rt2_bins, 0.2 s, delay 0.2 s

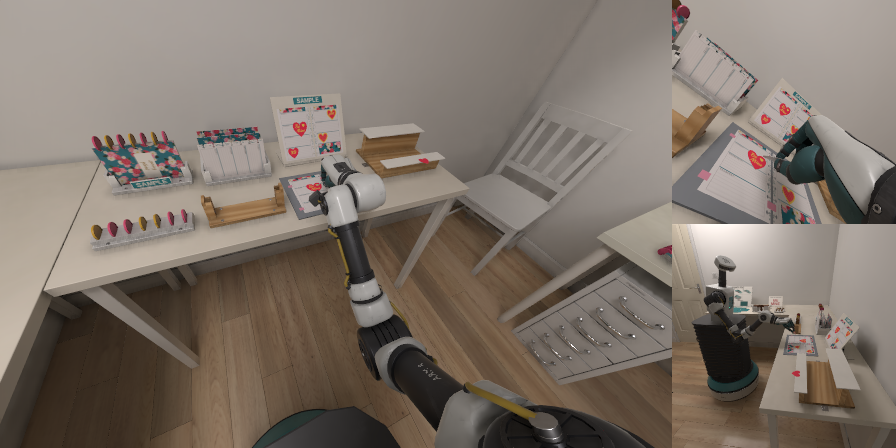R 687 -288 864, 57 -6 -82, 82 -1 57, 0, tips 15 40 124, 17 52 126, 7 44 66, -10 41 59, -22 40 53. Base. Head -26 34. Camera 177 -41 1262, 60 -36 -71, -43 -90 9

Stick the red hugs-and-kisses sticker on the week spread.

0 127 136 115 130 128 122 254 128 128 128 128 128 128 128 128 128 128 128 128 128 128 128 128 128 128 128 128
